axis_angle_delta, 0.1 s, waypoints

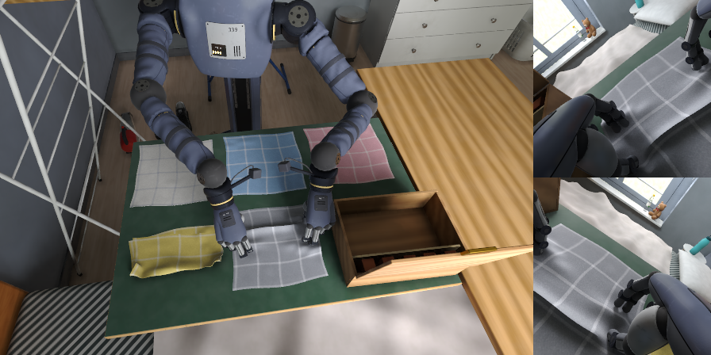R 698 129 15, -2 18 -98, 94 33 4, 31, tips 15 24 124, 24 70 125, 7 70 125, -10 40 66, -21 39 60. L 646 296 20, 3 -10 -99, -99 -11 -2, 41, tips 15 -19 125, 24 -75 126, 6 -75 125, -10 -40 66, -22 -39 60. Base. Camera 1029 219 799, -57 -5 -82, -10 100 0

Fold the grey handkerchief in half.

right position: 0.0 0.0 -0.3; rotation: 0.58 -0.36 0.73 0.3; gripper: 3.0; thumb: 0.0 0.0 0.0; index: 0.0 0.0 0.0; middle: 0.0 0.0 0.0; ring: 0.0 0.0 -0.1; little: 0.0 0.0 0.0
left position: 0.0 0.1 -0.5; rotation: 0.35 0.93 0.10 0.1; gripper: 4.2; thumb: 0.0 0.0 0.0; index: 0.0 0.1 0.0; middle: 0.0 0.0 0.0; ring: 0.0 0.0 -0.1; little: 0.0 0.0 0.0
base: 0.1 0.0 -0.1
